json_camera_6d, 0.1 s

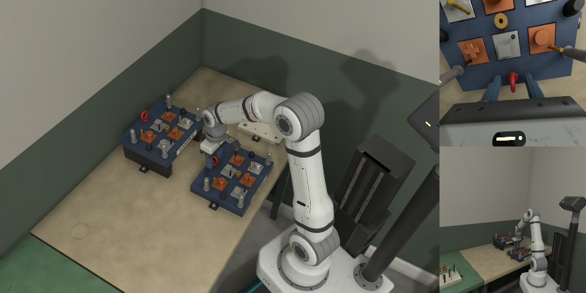R -21 49 1418, -4 67 74, -57 59 -57, 48. Base. Camera 1142, 4 -67 -74
{"arm": {"position": [-0.021, 0.049, 1.418], "rotation": [0.821, 0.444, -0.359, -0.570, 0.593, -0.569], "gripper": 0.048}, "base": [0.000, 0.000, 0.000]}

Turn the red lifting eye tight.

{"arm": {"position": [-0.021, 0.049, 1.418], "rotation": [0.896, 0.351, -0.271, -0.442, 0.652, -0.616], "gripper": 0.048}, "base": [0.000, 0.000, 0.000]}
